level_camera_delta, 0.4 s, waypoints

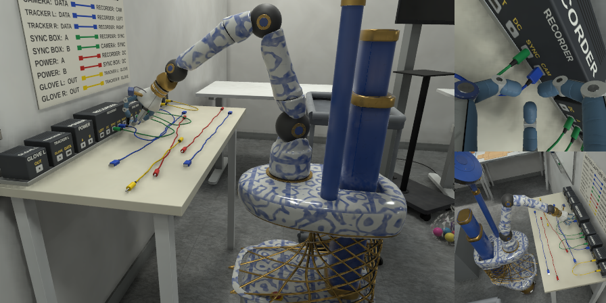R -342 303 1140, -70 71 11, -15 -30 94, 23, tips 0 -21 133, 16 9 132, -17 9 132. Base. Camera 1156, 0 35 94, 100 -1 0

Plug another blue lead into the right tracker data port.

R536483530500531497499t500502500i499500500m500500500 B500500500
